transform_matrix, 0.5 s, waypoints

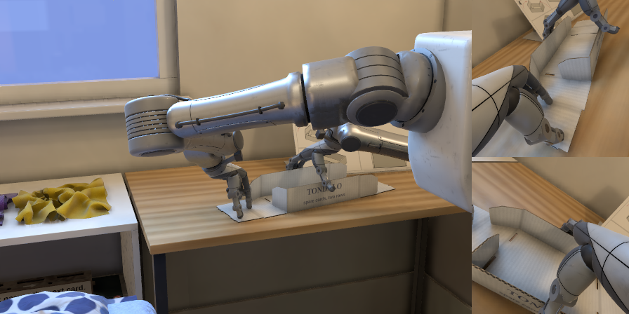R 651 90 804, -7 18 -98, 98 21 -3, 104, tips 6 -39 115, 25 143 111, 7 143 112, -12 143 108. L 603 291 781, -16 -24 -96, -81 59 -1, 32, tips 13 -15 135, 16 -80 136, 7 -47 80, -11 -44 71. Base. Camera -709 713 1305, 92 -28 -27, -29 -96 -1
right matrix: -0.202 0.977 -0.074 0.651 0.961 0.213 0.179 0.090 0.190 -0.035 -0.981 0.804; gripper: 0.104; thumb: 0.006 -0.039 0.115; index: 0.025 0.143 0.111; middle: 0.007 0.143 0.112; ring: -0.012 0.143 0.108
left matrix: -0.569 -0.806 -0.163 0.603 -0.770 0.592 -0.238 0.291 0.288 -0.010 -0.958 0.781; gripper: 0.032; thumb: 0.013 -0.015 0.135; index: 0.016 -0.080 0.136; middle: 0.007 -0.047 0.080; ring: -0.011 -0.044 0.071
base: 0.000 0.000 0.000

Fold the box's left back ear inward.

right matrix: -0.197 0.978 -0.066 0.653 0.961 0.206 0.183 0.085 0.193 -0.027 -0.981 0.803; thumb: 0.006 -0.041 0.111; index: 0.025 0.141 0.113; ring: -0.011 0.144 0.109
left matrix: -0.561 -0.810 -0.169 0.595 -0.773 0.586 -0.241 0.293 0.294 -0.005 -0.956 0.769; gripper: 0.025; thumb: 0.014 -0.022 0.134; index: 0.017 -0.079 0.136; ring: -0.011 -0.043 0.071
